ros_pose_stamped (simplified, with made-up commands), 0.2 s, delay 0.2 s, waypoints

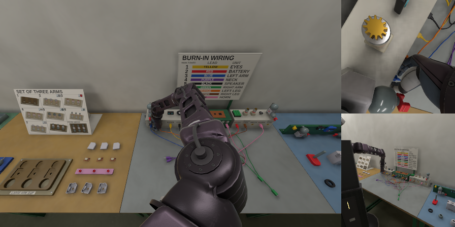R 460 -458 49, 67 26 -69, -68 -15 -72, 22, tips 13 22 104, 20 55 105, 5 58 105, -8 34 53, -18 33 48. Base. Head -60 46. Camera 91 -73 713, 35 -60 -72, -87 -50 0
pose: {position: {x: 0.4602, y: -0.4582, z: 0.0493}, orientation: {x: -0.730, y: 0.560, z: -0.202, w: 0.336}}
gripper: {position: 0.0222}
thumb: {thumb_x: 0.0127, thumb_y: 0.0216, thumb_z: 0.1041}
index: {index_x: 0.0198, index_y: 0.0548, index_z: 0.1045}
middle: {middle_x: 0.0053, middle_y: 0.0580, middle_z: 0.1050}
ring: {ring_x: -0.0083, ring_y: 0.0343, ring_z: 0.0528}
little: {little_x: -0.0183, little_y: 0.0334, little_z: 0.0477}
base: {forward: 0.0000, left: 0.0000, turn_left: 0.000}
head: {pan: -1.046, tilt: 0.804}

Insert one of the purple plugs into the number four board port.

pose: {position: {x: 0.4585, y: -0.4568, z: 0.0492}, orientation: {x: -0.729, y: 0.561, z: -0.202, w: 0.336}}
gripper: {position: 0.0246}
thumb: {thumb_x: 0.0127, thumb_y: 0.0209, thumb_z: 0.1045}
index: {index_x: 0.0202, index_y: 0.0588, index_z: 0.1048}
middle: {middle_x: 0.0052, middle_y: 0.0571, middle_z: 0.1053}
ring: {ring_x: -0.0083, ring_y: 0.0344, ring_z: 0.0543}
little: {little_x: -0.0178, little_y: 0.0333, little_z: 0.0480}
base: {forward: -0.0001, left: -0.0001, turn_left: 0.000}
head: {pan: -1.044, tilt: 0.805}
